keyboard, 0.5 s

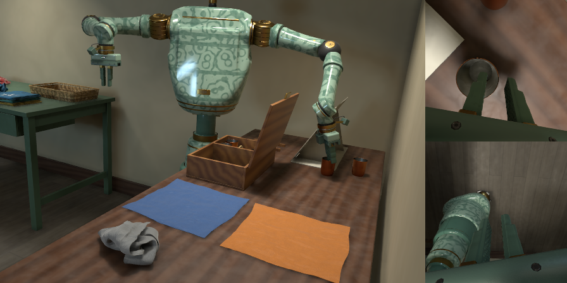R -426 215 1524, 1 100 1, -99 1 17, 16. L 504 438 1382, 29 96 2, 9 -1 -100, 26. Base. Camera 516, 2 28 96, 100 -7 0

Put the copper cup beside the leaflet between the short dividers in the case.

L> f11
